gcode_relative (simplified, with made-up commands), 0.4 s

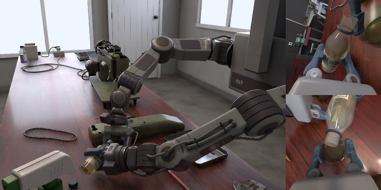R 549 -75 25, 30 56 -77, 88 -47 0, 54. L 619 -33 52, 66 -69 -31, -37 6 -93, 39. Camera 723 584 468, -35 -87 -34, -93 37 1

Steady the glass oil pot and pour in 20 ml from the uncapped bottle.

T1 G91 G1 X0.0 Y0.0 Z0.0 A0.0 B0.0 C0.0 S48.6
T2 G91 G1 X0.1 Y0.5 Z-1.1 A1.3 B-2.1 C0.0 S34.3
